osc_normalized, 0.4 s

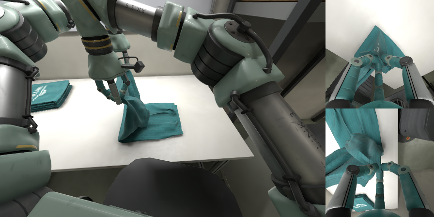R 359 214 267, 0 1 -100, -91 42 0, 3, tips 0 -10 142, 8 5 143, -7 4 143. L 571 291 267, -1 1 -100, 100 -4 -1, 1, tips 0 12 144, 6 -5 142, -4 -6 141. Base. Camera 108 13 500, 70 14 -70, 19 -98 0

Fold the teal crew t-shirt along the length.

[0.002, 0.012, -0.002, -0.006, -0.001, 0.000, 0.67, 0.000, 0.000, 0.000, 0.000, 0.000, 0.000, 0.000, 0.000, 0.000, 0.000, 0.014, -0.004, -0.004, -0.002, 0.000, 0.66, 0.000, 0.000, 0.000, 0.000, 0.000, 0.000, 0.000, 0.000, 0.000, -0.002, 0.007, 0.001]
